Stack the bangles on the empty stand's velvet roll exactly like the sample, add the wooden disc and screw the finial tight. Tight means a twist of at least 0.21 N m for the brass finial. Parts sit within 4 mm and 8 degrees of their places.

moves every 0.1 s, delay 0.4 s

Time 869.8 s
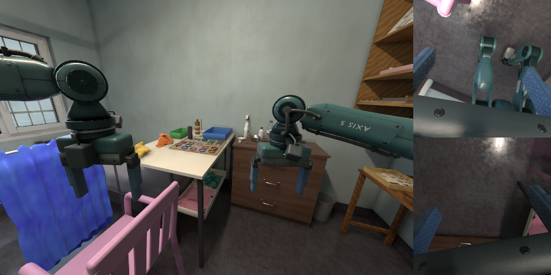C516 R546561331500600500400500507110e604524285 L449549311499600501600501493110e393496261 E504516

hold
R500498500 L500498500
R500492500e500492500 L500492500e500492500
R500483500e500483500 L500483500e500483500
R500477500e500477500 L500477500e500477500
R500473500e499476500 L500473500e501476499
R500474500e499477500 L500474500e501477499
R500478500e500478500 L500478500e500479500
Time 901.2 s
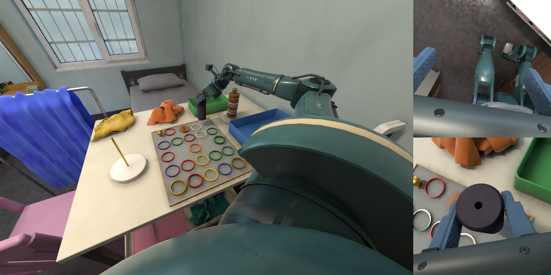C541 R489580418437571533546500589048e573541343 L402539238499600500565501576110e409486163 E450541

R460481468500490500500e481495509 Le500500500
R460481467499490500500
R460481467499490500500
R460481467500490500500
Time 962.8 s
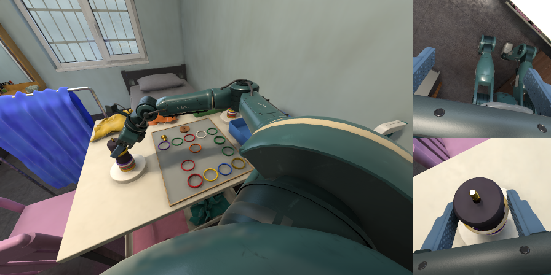C541 R416594339431571488483500598060e529547354 L402539238499600500565501576110e409487163 E450541

R500502500
hold
hold
R500501500500500500514
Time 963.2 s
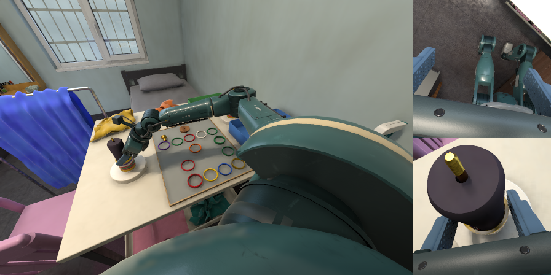C541 R416603339430571488483500598060e528551353 L402539238499600500565501576110e409487163 E450541

R500501500500500500507
hold
hold
R508498502
R523496504
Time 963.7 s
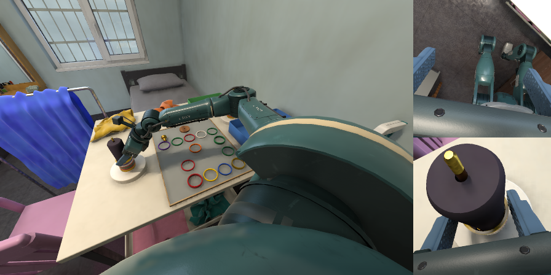C541 R416603339430571488483500598064e528552353 L402539238499600500565501576110e409487163 E450541

R536495507500503500500e536490501
R540496508500507500500
R536498508500512500500
R530501507500516500500
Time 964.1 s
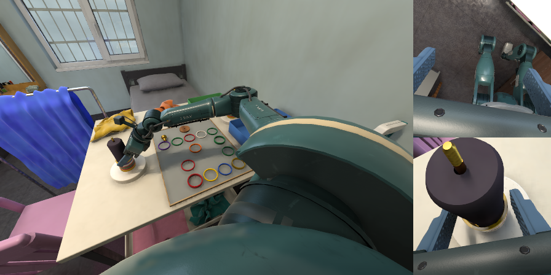C541 R418603339430571488483500599067e529551353 L402539238499600500565501576110e409487163 E450541

R525502507500518500500
R523502508500519500500
R523502508500520500500
R524503507500520500500
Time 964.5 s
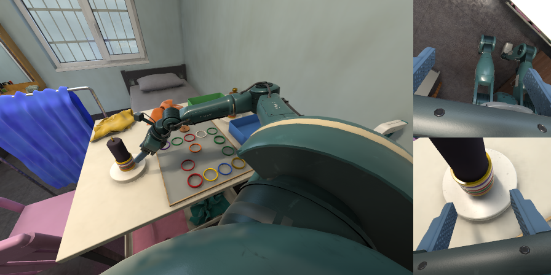C541 R434601343429571497496500600067e545548353 L402539238499600500565501576110e409486163 E450541

R525503507500519500500
R525502507499519500500
R525502507499519500500
R525503507500519500500
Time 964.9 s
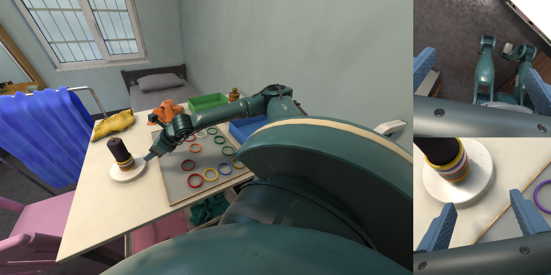C541 R444602346431571517524500597067e554549351 L402539238499600500565501576110e409486163 E450541

R525503507500519500500
R525502507500519500500
R526502507500519500500
R526503506500519499500
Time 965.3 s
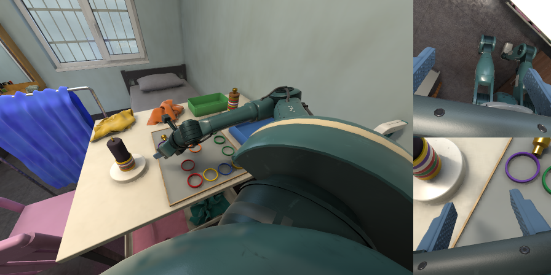C541 R455603349438571535549500587067e560550349 L402539238499600500565501576110e409486163 E450541

R526503506500520499500
R526503506500519500500
R527502506500519500500e500498499
R527502506500519500500
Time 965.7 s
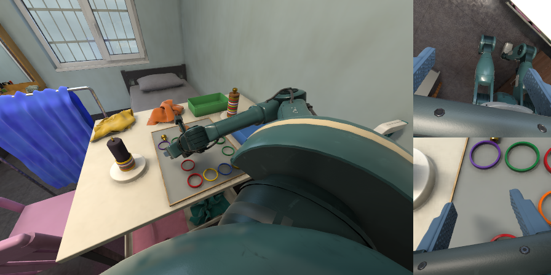C541 R466604352450571550571501570067e563550347 L402539238499600500565501576110e409486163 E450541

R526502506501519500500
R527503505500519499500
R527503504500519499500
R527503504500519500500
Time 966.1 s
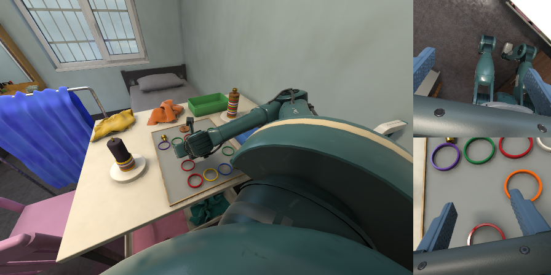C541 R477605354466571562588501547067e564551347 L402539238499600500565501576110e409487163 E450541

R527502504500519500500
R527502505500519500500
R528502505500520500500
R528503505500520499500
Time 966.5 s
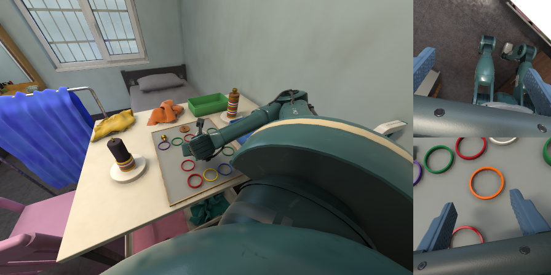C541 R488607356485571569598500521067e565551346 L402539238499600500565501576110e409487163 E450541

R530503504500519499500
R532504505500519500500
R534504506500519500500
R536505507500519500500
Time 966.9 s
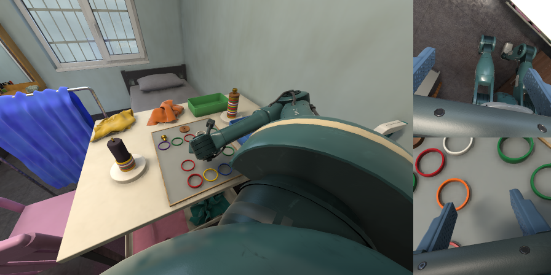C541 R500608358505571570600501493067e566551346 L402539238499600500565501576110e409487163 E450541

R534505506500517500500
R528503505500513500500
R518502503500509500500
R508501501
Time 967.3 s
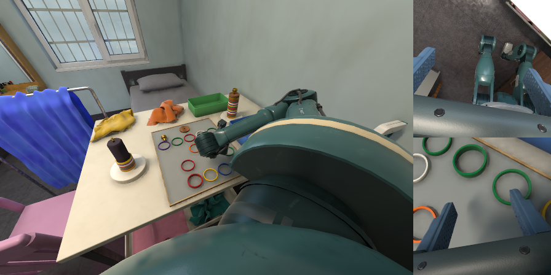C541 R512609360522571567595500469067e569550344 L402539238499600500565501576110e409487163 E450541

hold
hold
R503509505
R506517510
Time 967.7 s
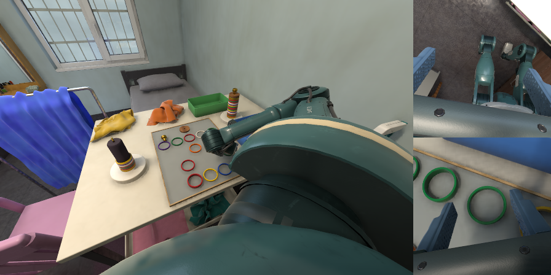C541 R524611363535571561586500450067e574547342 L402539238499600500565501576110e409487163 E450541

R506519508
R503516503
R500510500
hold
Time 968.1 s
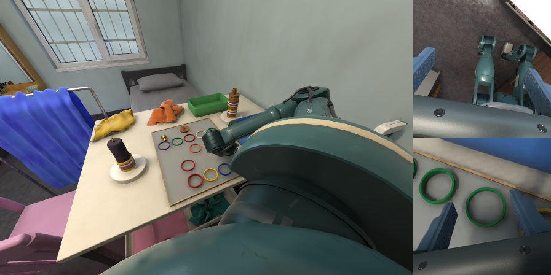C541 R525613364535571561586500450067e575547341 L402539238499600500565501576110e409487163 E450541

R500501500
R500500500500500500483
hold
hold
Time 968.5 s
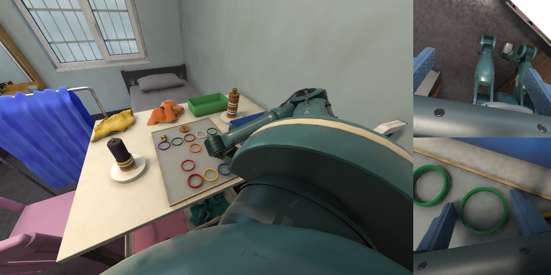C541 R526619365535571561586500450067e574548342 L402539238499600500565501576110e409487163 E450541

hold
hold
hold
R497485501500499500500
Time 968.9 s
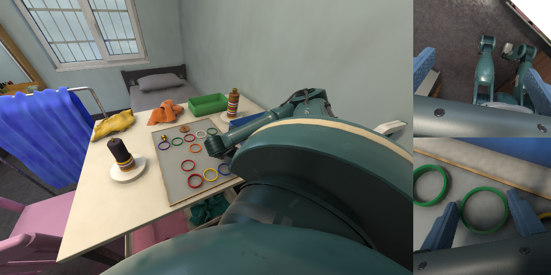C541 R526619365535571561586500450060e574548342 L402539238499600500565501576110e409487163 E450541

R492471501500497500500
R478470501500491499500
R463478502500485499500
R454483504500482500500
R453484503500481500500e481504511
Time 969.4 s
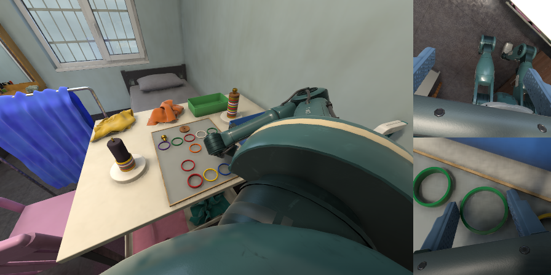C541 R525615366535571562587500451060e575548341 L402539238499600500565501576110e409487163 E450541

R456485502500480500500
R459486501500480500500
R462487499500481501500
R461486497500481501500
